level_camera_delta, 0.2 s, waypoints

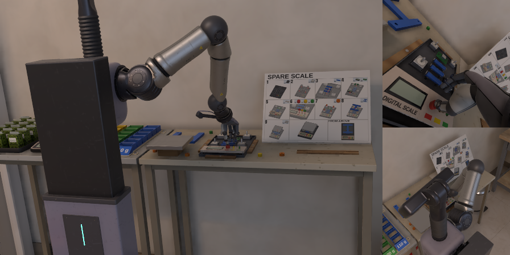R 110 503 1678, 0 100 0, 54 0 84, 26, tips 12 20 103, 20 58 105, 5 59 105, -8 34 55. Base. Camera 550, -2 25 97, 100 8 0

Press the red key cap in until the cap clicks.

R503499498501500500508t502495502i500504500m500503500r500500500 B500500500
